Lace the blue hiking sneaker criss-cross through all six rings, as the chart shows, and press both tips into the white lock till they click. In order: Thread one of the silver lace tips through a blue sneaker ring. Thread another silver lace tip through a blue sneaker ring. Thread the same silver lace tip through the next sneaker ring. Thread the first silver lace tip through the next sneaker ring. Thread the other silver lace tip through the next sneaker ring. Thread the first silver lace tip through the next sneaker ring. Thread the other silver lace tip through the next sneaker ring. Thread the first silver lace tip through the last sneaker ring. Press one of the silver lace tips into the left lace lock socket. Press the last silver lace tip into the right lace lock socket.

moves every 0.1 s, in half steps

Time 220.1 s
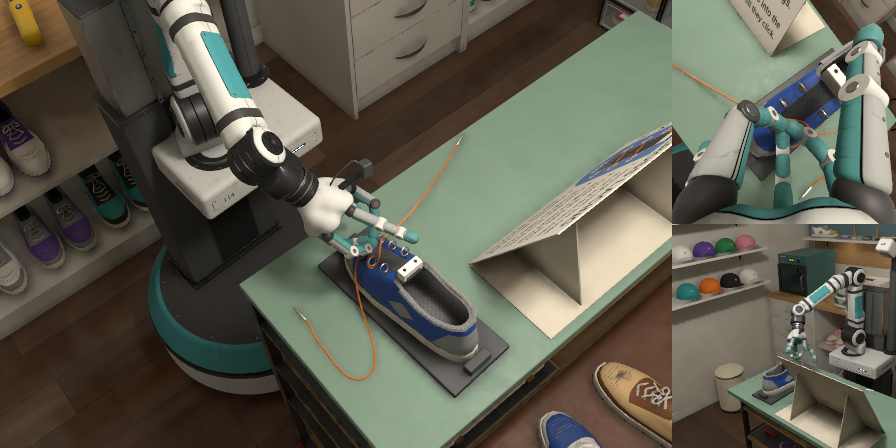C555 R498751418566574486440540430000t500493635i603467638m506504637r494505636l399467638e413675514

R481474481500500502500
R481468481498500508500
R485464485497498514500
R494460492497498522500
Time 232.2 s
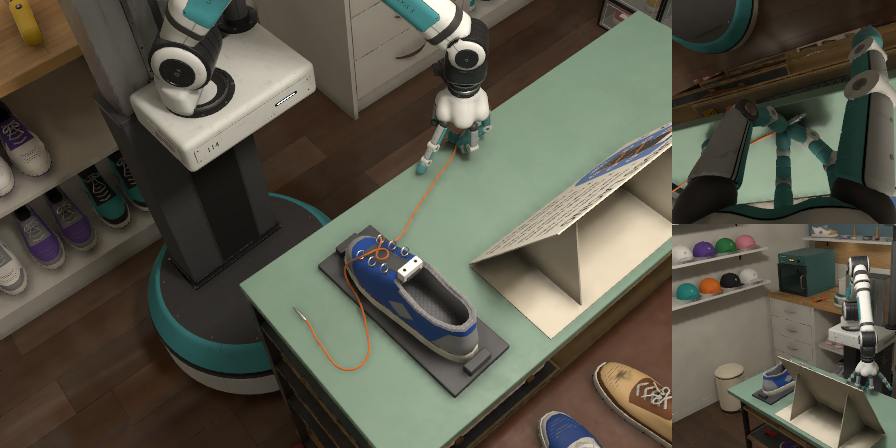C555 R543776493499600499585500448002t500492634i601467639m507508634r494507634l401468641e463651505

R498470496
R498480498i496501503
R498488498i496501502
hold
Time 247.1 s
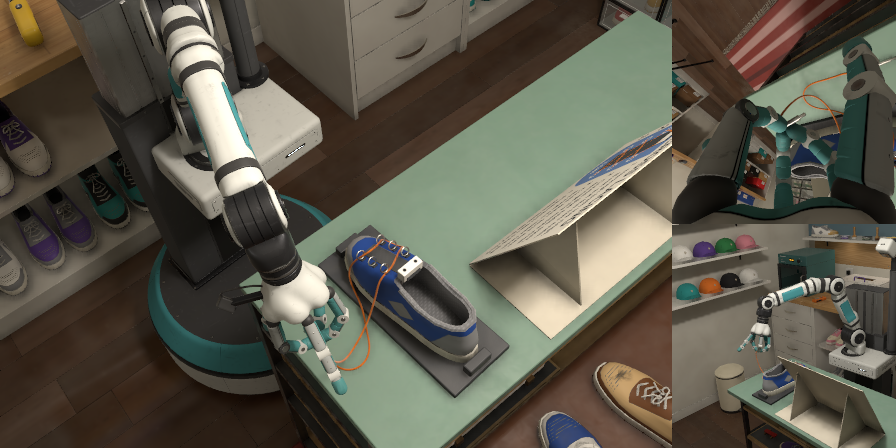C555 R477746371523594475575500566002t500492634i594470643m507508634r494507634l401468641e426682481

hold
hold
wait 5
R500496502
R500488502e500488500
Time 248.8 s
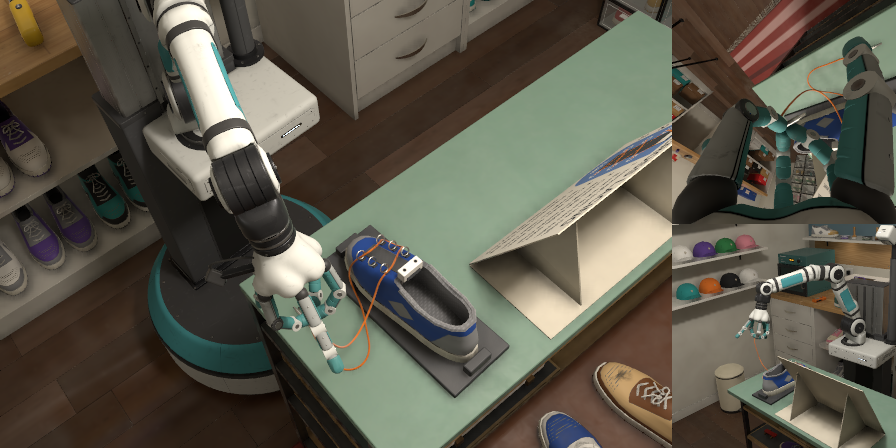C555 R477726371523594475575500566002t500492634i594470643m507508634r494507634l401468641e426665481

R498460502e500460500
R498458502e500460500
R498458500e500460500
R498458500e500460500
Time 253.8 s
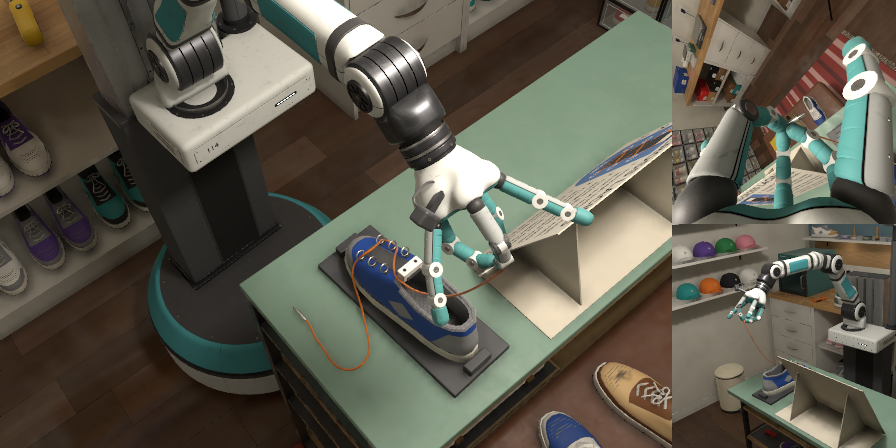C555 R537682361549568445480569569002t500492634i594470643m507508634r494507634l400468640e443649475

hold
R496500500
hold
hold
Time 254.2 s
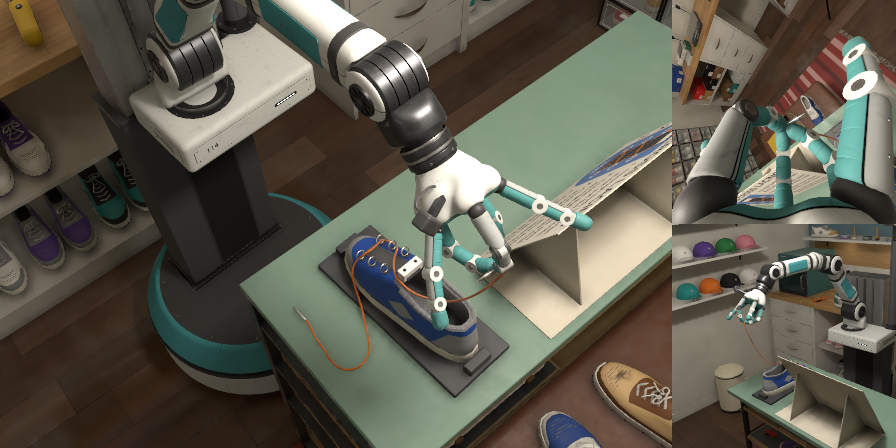C555 R537683361548569446479569570002t500492634i594470643m507508634r494507634l400468640e444649474

hold
hold
R496498500
hold
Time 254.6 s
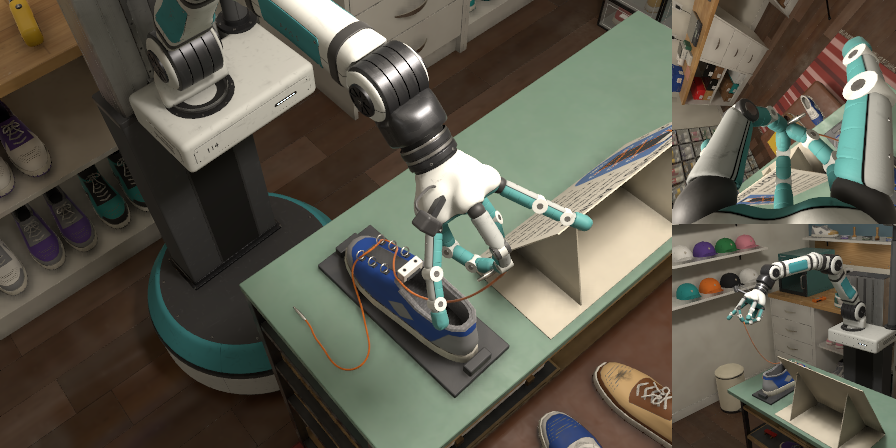C555 R537683361548569446479569570002t500492634i594470643m507508634r494507634l400468640e444649474

R494498500
hold
hold
hold
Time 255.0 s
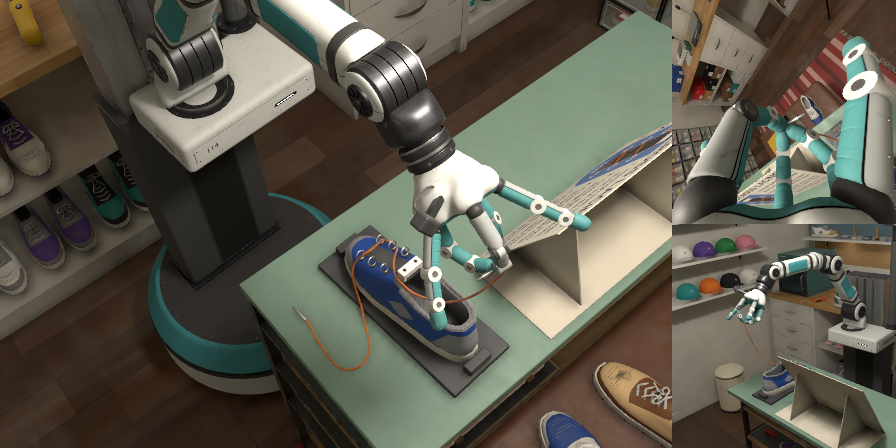C555 R537683361548569446479569570002t500492634i594470643m507508634r494507634l400468640e444649474

hold
hold
hold
R498496502
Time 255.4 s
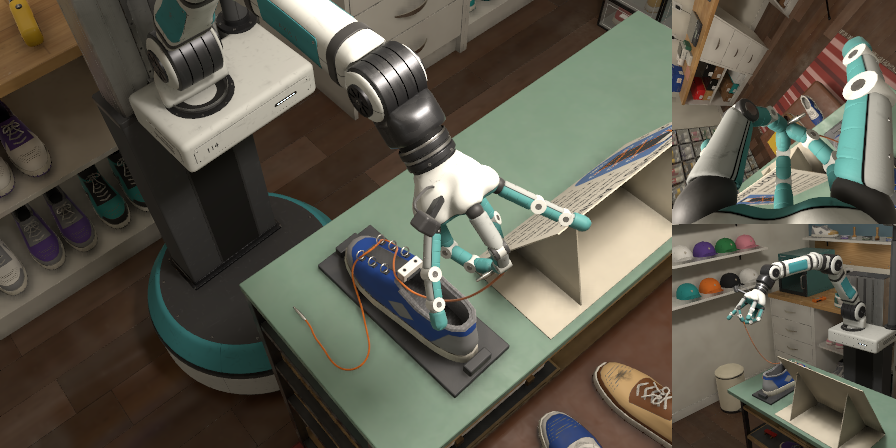C555 R537683361548569446479569570002t500492634i594470643m507508634r494507634l400468640e444649474

R504492506500500498500
R513484509498500496500
R525474519496500492500
R535466526495500488500
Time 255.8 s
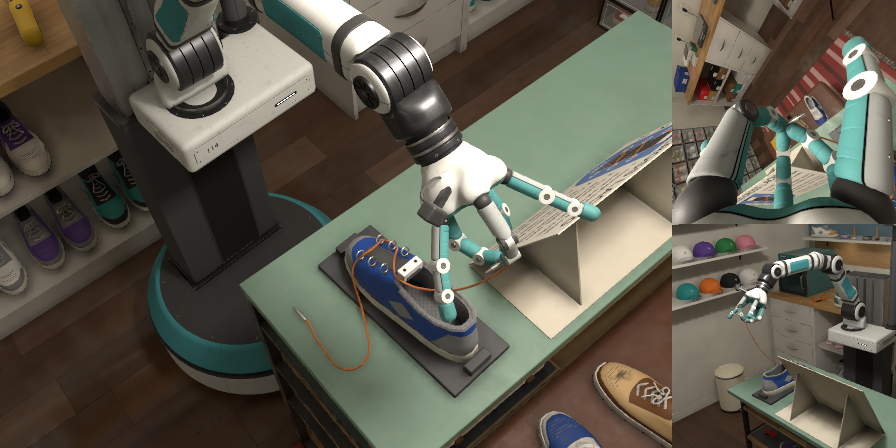C555 R540680363550567445481570569002t500492634i594470643m507508634r494507634l400468640e444649476

R540462530495500486500
R540458528495500486500
R542458530495498486500
R540460528495498486500
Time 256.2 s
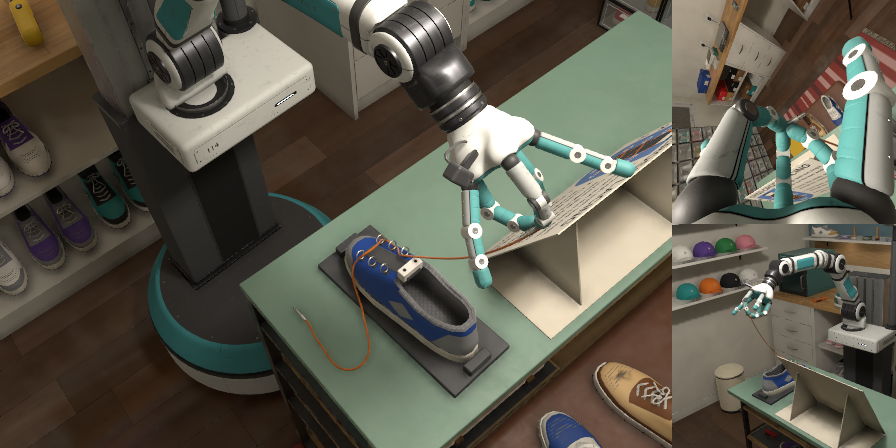C555 R550672369557559443488574566002t500492634i594470643m507508634r494507634l400468640e445648479

R533462524495500488500
R519466513495502490500
R491476488498504492500
R464486464498508494500
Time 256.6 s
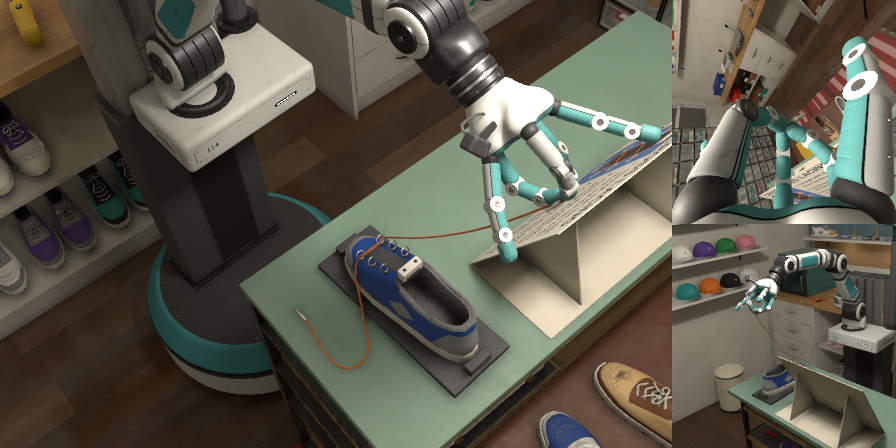C555 R555665371560554440495577564002t500492634i594470643m507508634r494507634l400468640e446648480

R445492449498512498500
R435496443500512500500
R431500442500512500500
R429504440500514500500
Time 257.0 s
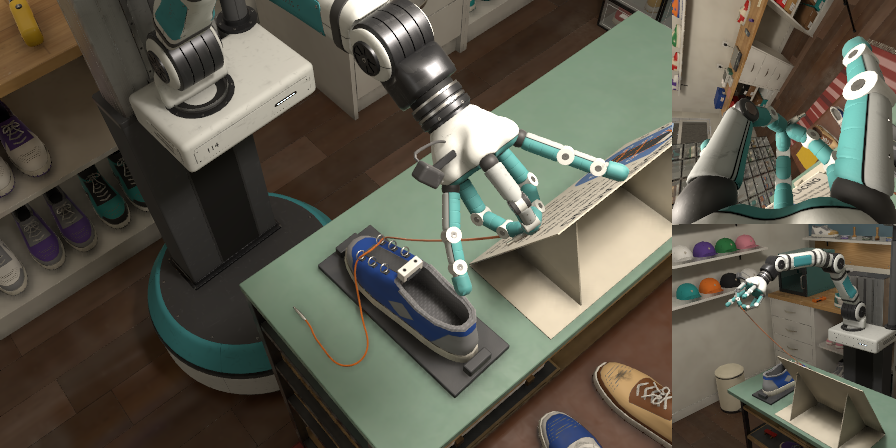C555 R542664359555553435501577564002t500492634i594470643m507508634r494507634l400468640e443648477

R429508440500514500500
R431514440500514500500
R447526439498512500500
R467538438498510498500
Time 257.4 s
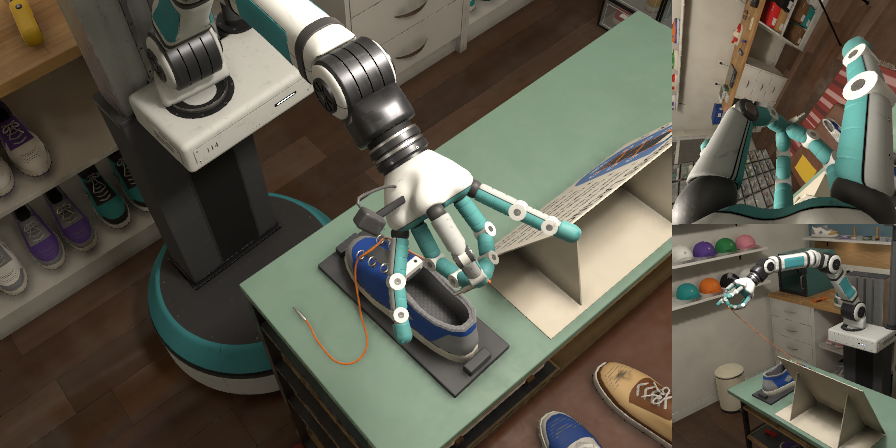C555 R528668345548553430507577563002t500492634i594470643m507508634r494507634l400468640e441649472

R489554437498506498500
R505564438496504498500
R511568439496504498500
R511566443496504498500
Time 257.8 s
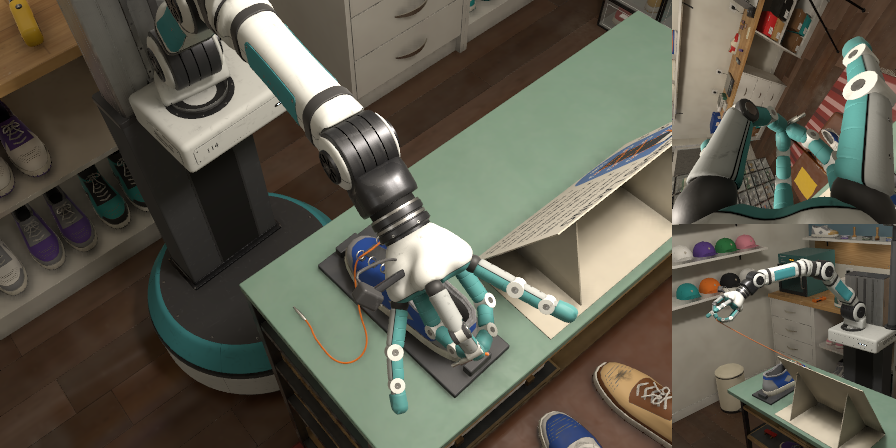C555 R528682331546551427511578562002t500492634i594470643m507508634r494507634l400468640e445657462

R509566451496502498500
R510566457496502498500
R510568459
R510570459498502496500
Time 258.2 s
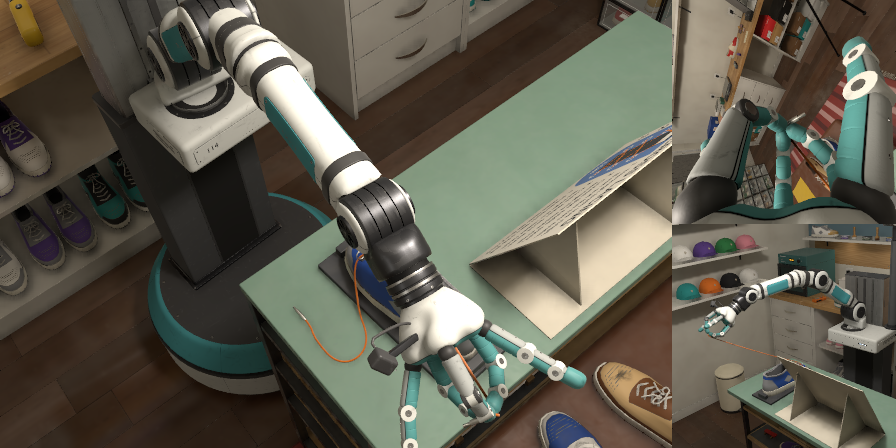C555 R530695321545549426512579560002t500492634i594470643m507508634r494507634l400468640e449667454

R506572460498502496500
R498570462498502498500
R480562467502506498500
R461554474506510498500
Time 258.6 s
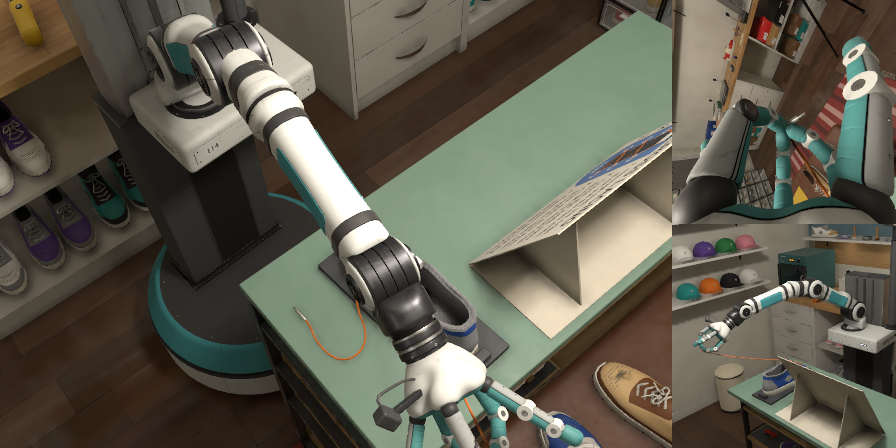C555 R530713311544548424515579560002t500492634i594470643m507508634r494507634l400468640e451676447

R445548479508510498500
R433548483510512497500
R427544492514514497500
R426538504518518495500
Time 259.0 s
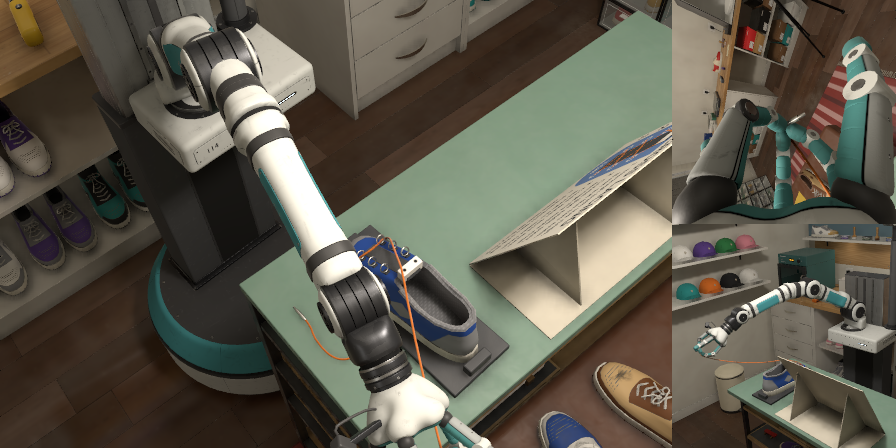C555 R516724307538554425523574564002t500492634i594470643m507508634r494507634l400468640e447676445

R421532530526522491500
R417524556531528486500
R416518576535532482500
R414518587539534482500
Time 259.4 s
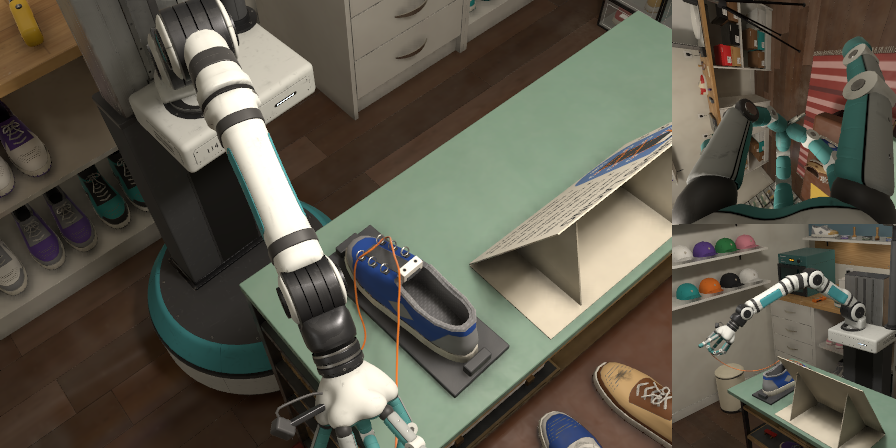C555 R499731318530566431543555571002t500492634i594470643m507508634r494507634l400468640e440664452

R412518589539538484500
R416520588537538486500
R429520590535534488500
R445520591532528492500
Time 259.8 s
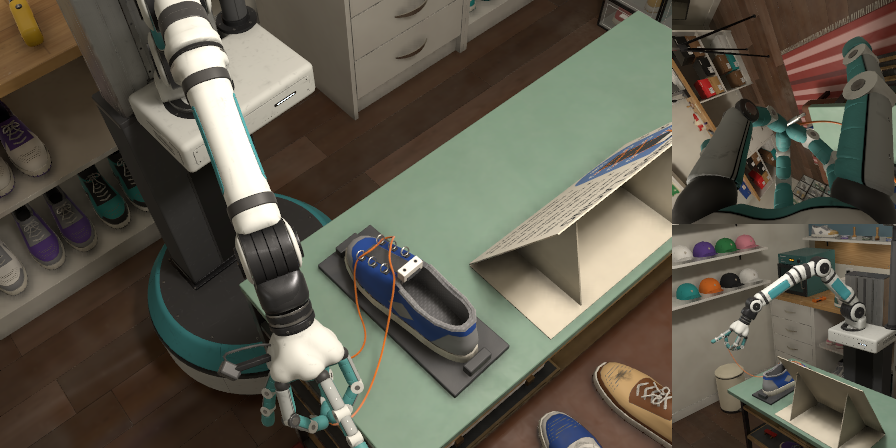C555 R481736338522580444568529567002t500492634i594470643m507508634r494507634l400468640e433652463

R467520592526518497500
R485522593522510501500
R493522592520506503500
R494520586518504501500
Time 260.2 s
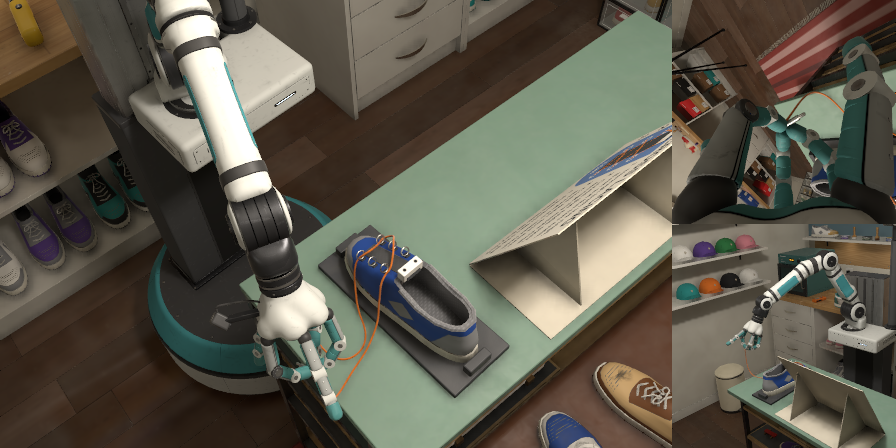C555 R476742359517588456575517564002t500492634i594470643m507508634r494507634l400468640e430646473

R495514566514504501500
R496510544510502501500
R499504522
hold
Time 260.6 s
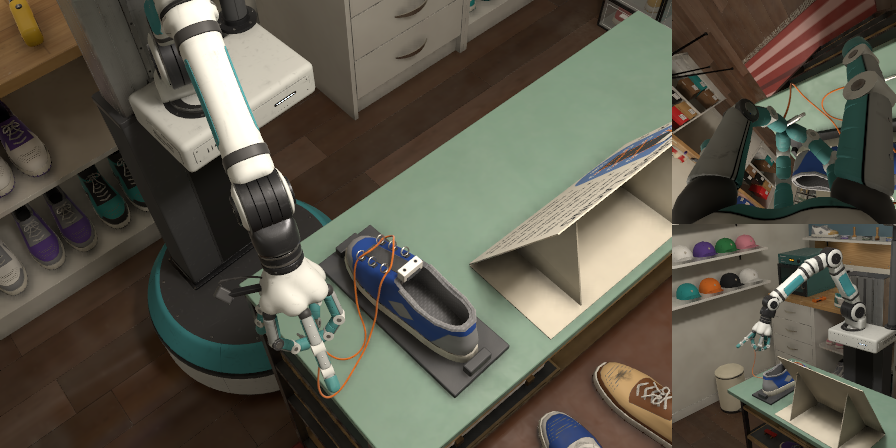C555 R475744369516591462576513563002t500492634i594470643m507508634r494507634l400468640e429644478

hold
hold
hold
hold
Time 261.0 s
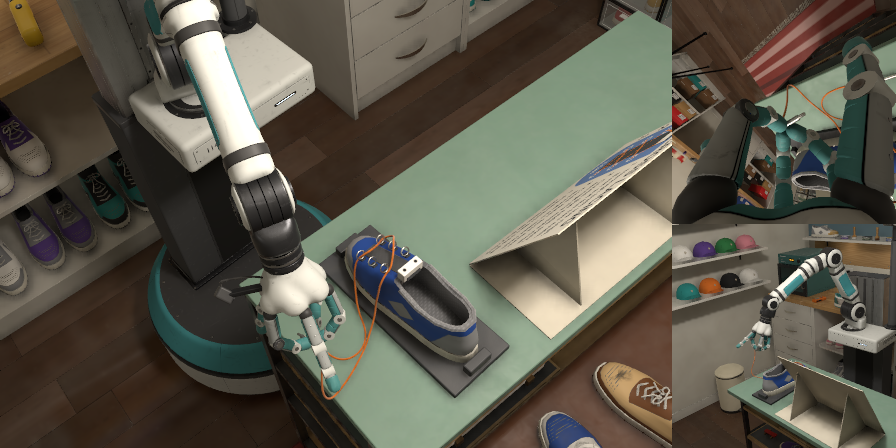C555 R475744369516591462576513564002t500492634i594470643m507508634r494507634l400468640e429644478

hold
hold
R500498502
hold
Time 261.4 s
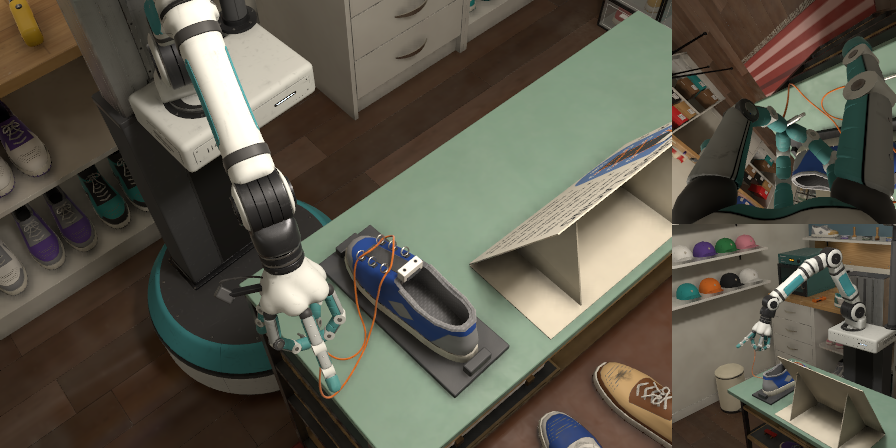C555 R475744369516591462576513564002t500492634i594470643m507508634r494507634l400468640e429644478

hold
hold
hold
hold
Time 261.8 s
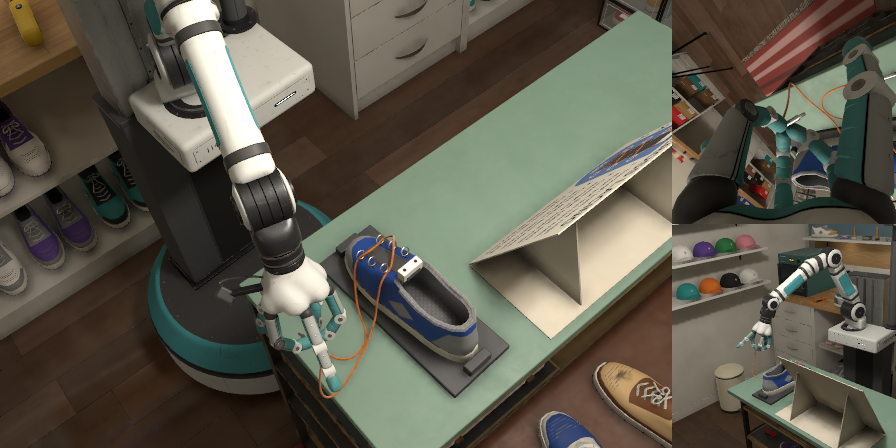C555 R475744369516591462576513564002t500492634i594470643m507508634r494507634l400468640e429644478

R496498498
R485496485496496502500
R472492467492492504500
R453488442487484511500
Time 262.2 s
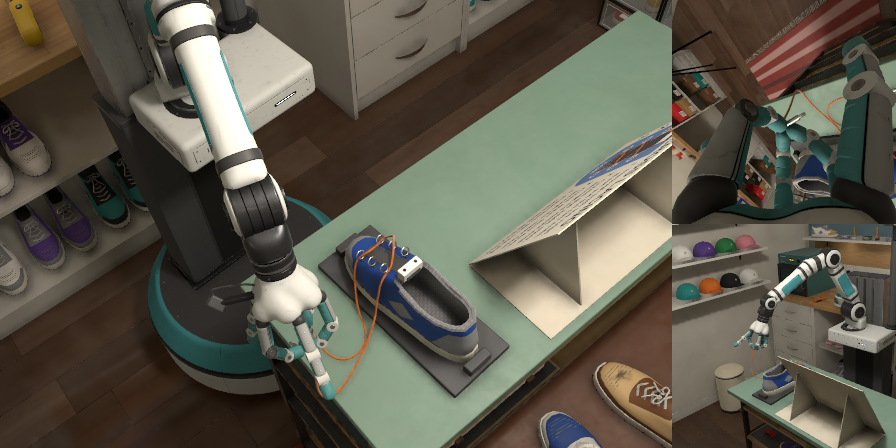C555 R471743364515590459572518567002t500492634i594470643m507508634r494507634l400468640e428644476

R436484421481478515500
R425482408479476517500
R423482406477476519500
R425482410477476519500
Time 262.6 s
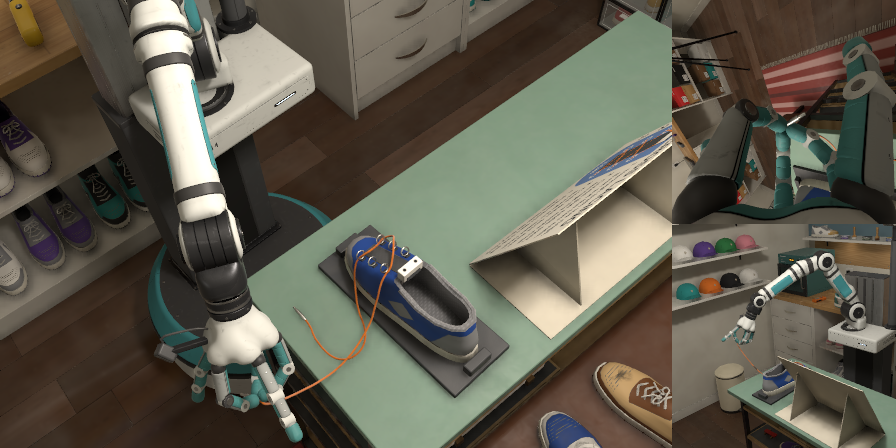C555 R455740343512585448555538574002t500492634i594470643m507508634r494507634l400468640e425648468

R432480415481478517500
R442482431485484515500
R455482448491490513500
R470484464494494508500
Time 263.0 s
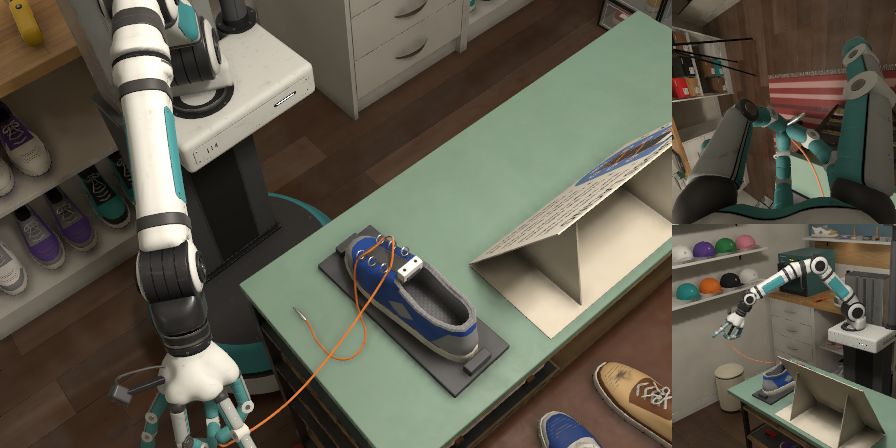C555 R444736328510581442542549576002t500492634i594470643m507508634r494507634l400468640e423652461

R479486475496496506500
R494494494500498502500
R513500515502502498500
R536508544506504494500
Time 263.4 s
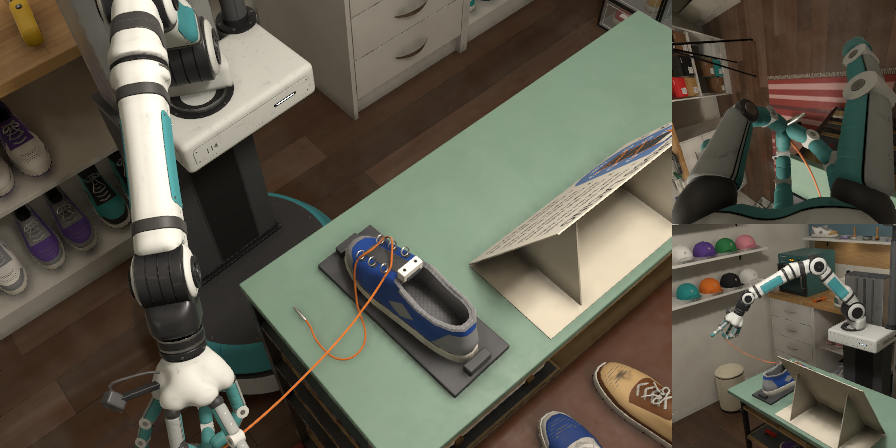C555 R443736327509581443541549577002t500492634i594470643m507508634r494507634l400468640e422653459

R556516567510506491500
R564520579513510489500
R566520583515512487500
R564516581515516485500
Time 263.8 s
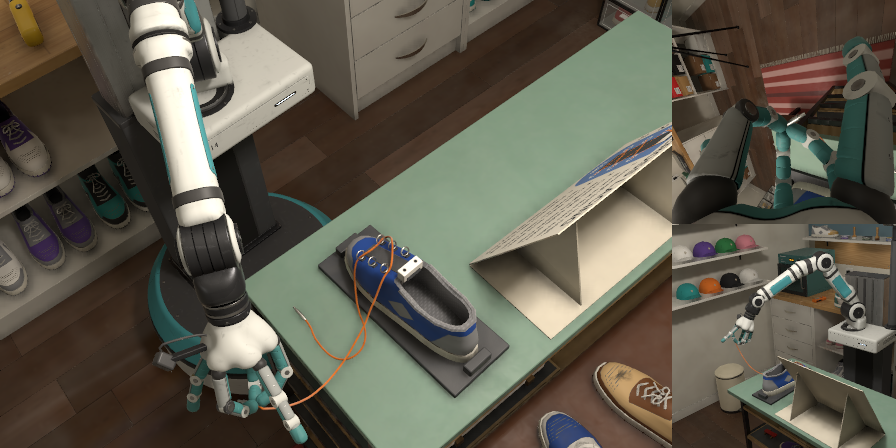C555 R457740344512585449550539577002t500492634i594470643m507508634r494507634l400468640e426648467

R562510581517524483500
R556504579521530481500
R550500574521530481500
R537498554515524487500
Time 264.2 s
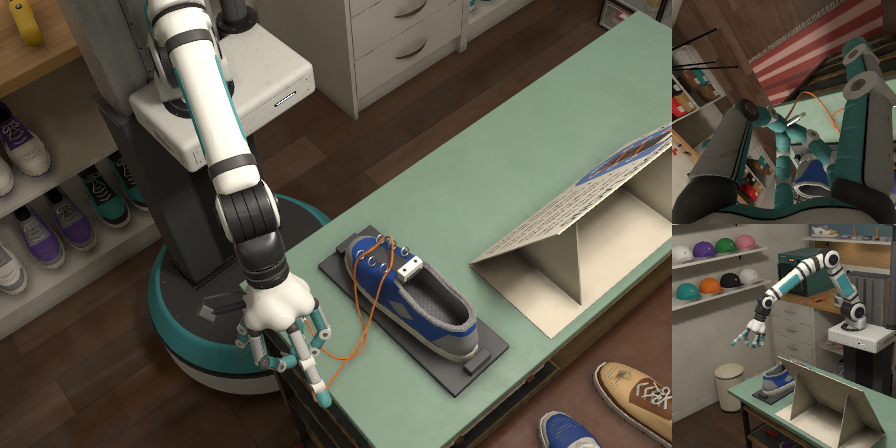C555 R470742361515590459570520569002t500492634i594470643m507508634r494507634l400468640e428645475

R524498535510516491500
R511498517506508496500
hold
hold
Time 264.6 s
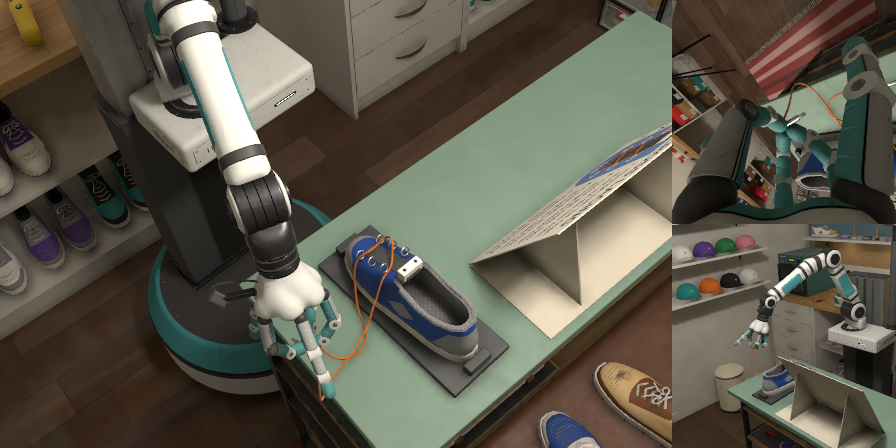C555 R473742366515591462576515564002t500492634i594470643m507508634r494507634l400468640e429644476

hold
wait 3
R498498502
Re498506502
R498496502e498512504
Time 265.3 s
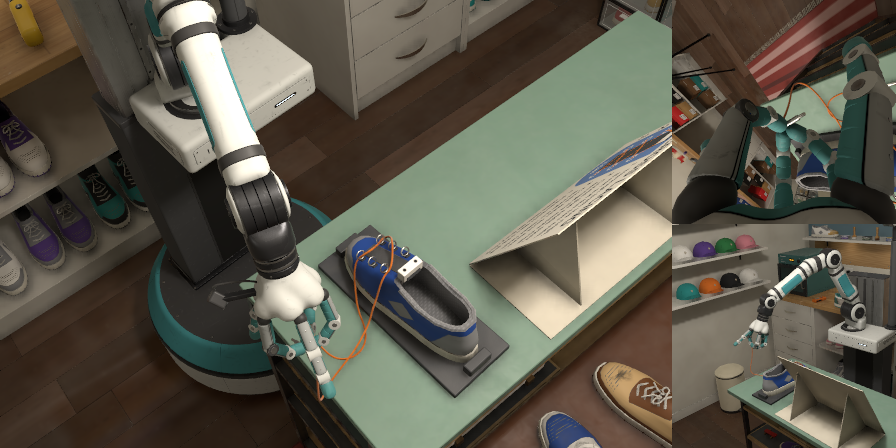C555 R473742366515591462575515564002t500492634i594470643m507508634r494507634l400468640e428645477

Re496516506
Re496520506
Re496524506
Re496526506
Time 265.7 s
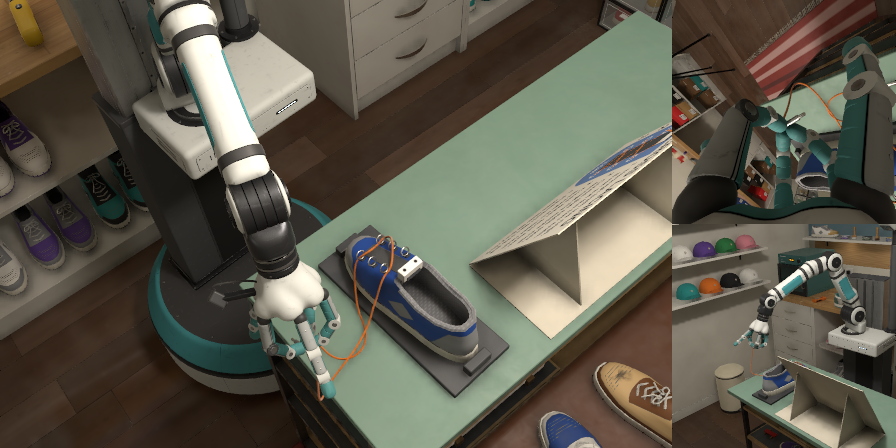C555 R473742366515591462575515564002t500492634i594470643m507508634r494507634l400468640e428649478

Re496530508
Re496534508
Re496536508
Re496536508
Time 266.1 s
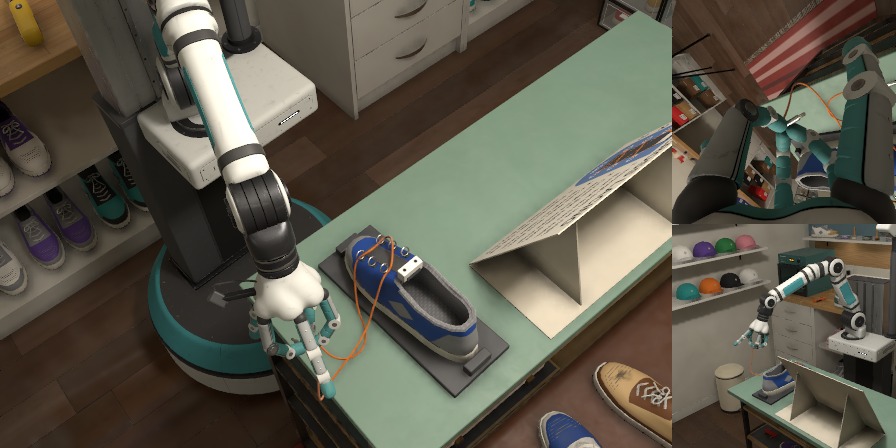C555 R473742366515591462575515564002t500492634i594470643m507508634r494507634l400468640e427656480

Re496536506
Re496536506
Re496538506
Re498540504
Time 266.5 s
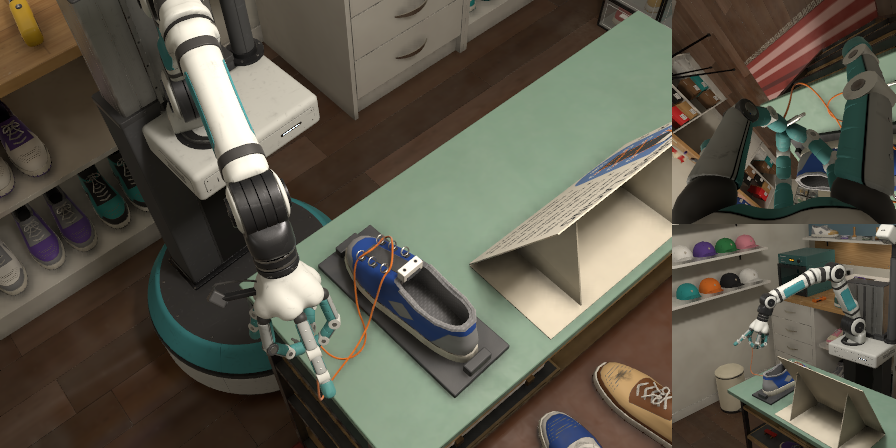C555 R473742366515591462575515564002t500492634i594470643m507508634r494507634l400468640e426664482

Re498540504
Re498540504
Re498540502
R498498500e498536502
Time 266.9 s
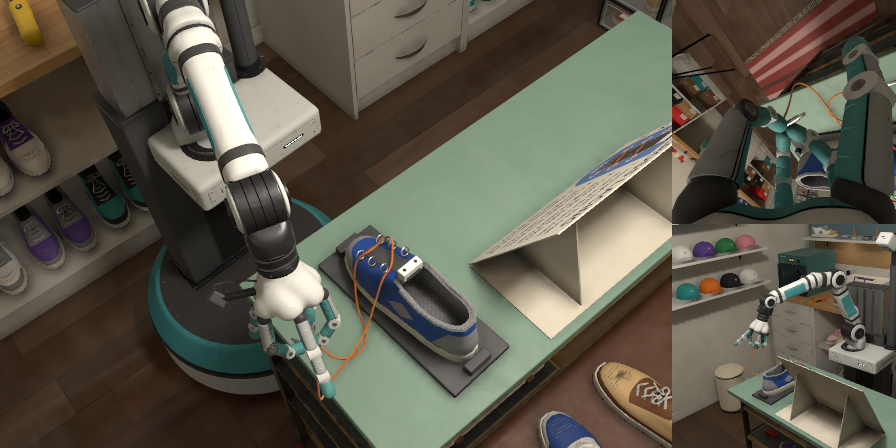C555 R473741366515591462575515564002t500492634i594470643m507508634r494507634l400468640e426673484

Re500532500
Re500526500
Re500522500
Re500518500
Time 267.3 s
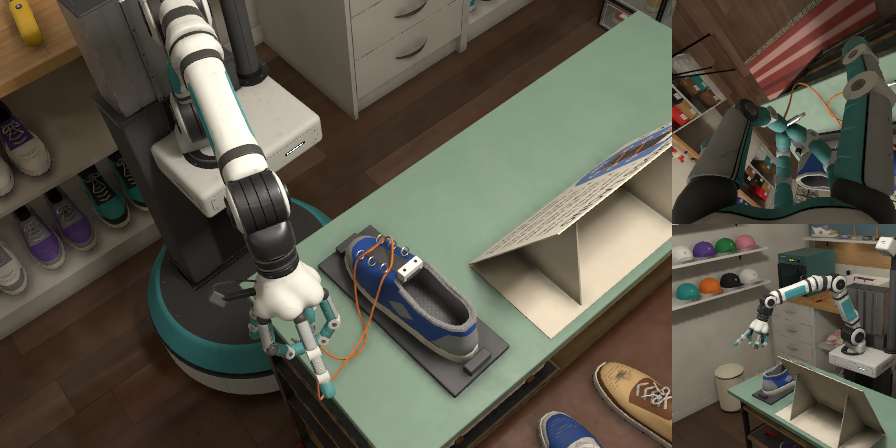C555 R473741366515591462575515564002t500492634i594470643m507508634r494507634l400468640e425679484

R498502502
Re500508498
hold
hold
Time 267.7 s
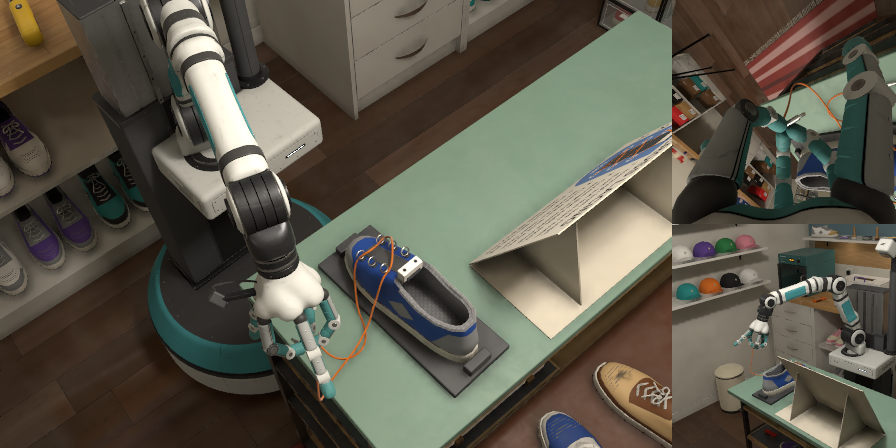C555 R473742366515591462575515564002t500492634i594470643m507508634r494507634l400468640e425681484

hold
hold
R507500512506498500500
R517504525512496499500
R530508542518496499500
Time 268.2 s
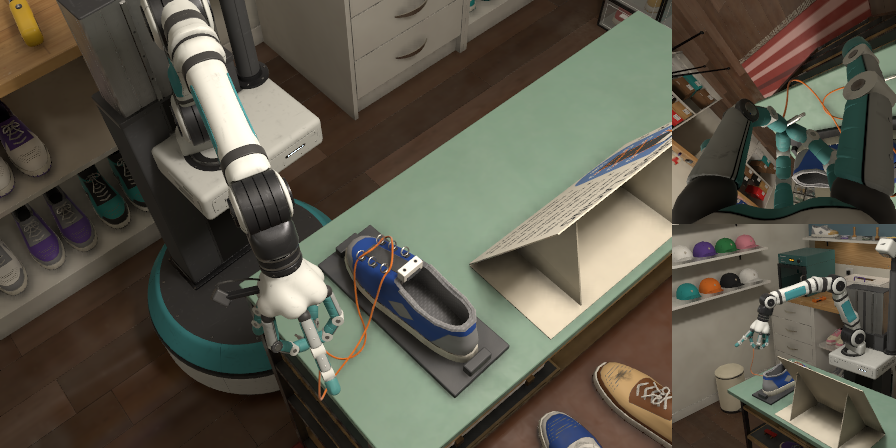C555 R475742368515593466574512566002t500492634i594470643m507508634r494507634l400468640e426681484

R539510558522496497500
R542508568518498493500
R538508570507502490500
R538506574495508484500
